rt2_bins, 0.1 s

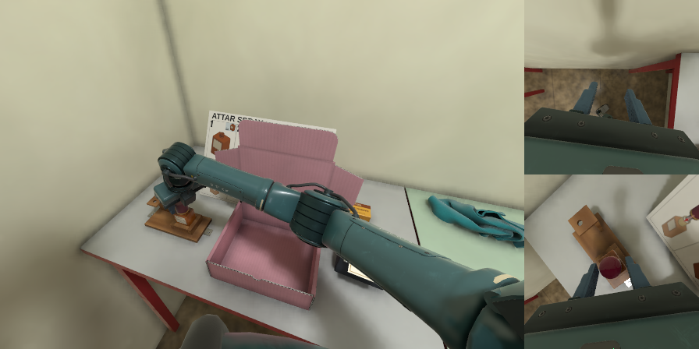R 572 115 103, 32 21 -92, 55 -84 1, 49. L 271 467 177, 24 25 -94, 72 -69 0, 50. Base. Head -13 39. Camera 113 -19 553, 76 -17 -63, -22 -98 0

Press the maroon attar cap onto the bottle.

0 127 128 134 128 128 128 135 128 128 128 128 128 128 139 128 128 128 128 128
